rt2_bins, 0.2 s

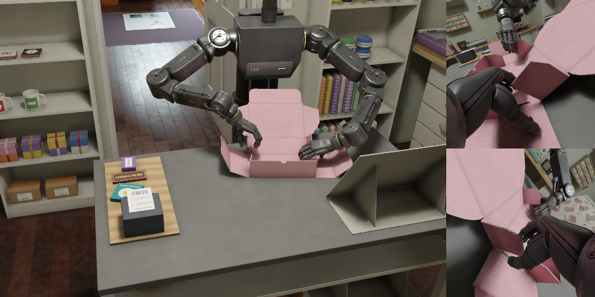R 422 -135 62, 11 3 -99, 11 99 4, 39, tips 13 13 104, 17 65 105, 4 65 105, -10 67 102, -23 68 92. L 461 101 25, -44 -20 -87, -5 98 -20, 73, tips 11 10 103, 17 -73 106, 3 -79 105, -11 -79 102, -24 -83 89. Base. Camera 1923 -443 975, -85 12 -52, 13 99 1

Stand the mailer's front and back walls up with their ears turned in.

0 128 128 128 128 128 128 150 128 137 128 128 123 128 128 135 128 128 135 128 129 128 128 128 128 128 128 128 128 23 128 128 128 128 128 128 128 128 128 128 128 128 128 128 128 128 128 128
